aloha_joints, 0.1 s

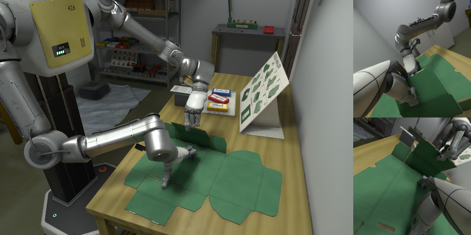R joints 26 13 -26 89 50 -79 -48, 592 -59 754, 2 0 -100, 14 99 0, 104, tips 6 -40 114, 25 143 112, 7 142 112, -12 143 108. L joints 36 39 -43 106 75 -59 -29, 589 74 869, 3 -17 -99, -18 97 -17, 0, tips 19 -43 120, 18 -69 124, 7 -47 80, -11 -43 71. Torso joints 768. Base. Camera 875 -633 1403, -37 76 -54, 90 44 0
[0.634, 0.683, -0.752, 1.842, 1.313, -1.025, -0.501, 0.00, 0.019, -0.043, 0.120, 0.018, -0.069, 0.124, 0.007, -0.047, 0.080, -0.011, -0.043, 0.071, 0.454, 0.223, -0.455, 1.548, 0.876, -1.375, -0.831, 1.00, 0.006, -0.040, 0.114, 0.025, 0.143, 0.112, 0.007, 0.142, 0.112, -0.012, 0.143, 0.108, 0.768, 0.000, 0.000, 0.000]

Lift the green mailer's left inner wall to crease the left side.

[0.617, 0.752, -0.707, 1.854, 1.395, -1.038, -0.559, 0.00, 0.018, -0.039, 0.121, 0.018, -0.068, 0.123, 0.007, -0.047, 0.080, -0.011, -0.043, 0.071, 0.457, 0.217, -0.465, 1.504, 0.880, -1.367, -0.848, 1.00, 0.007, -0.030, 0.122, 0.025, 0.142, 0.112, 0.007, 0.134, 0.118, -0.011, 0.143, 0.108, 0.767, 0.000, 0.000, -0.001]
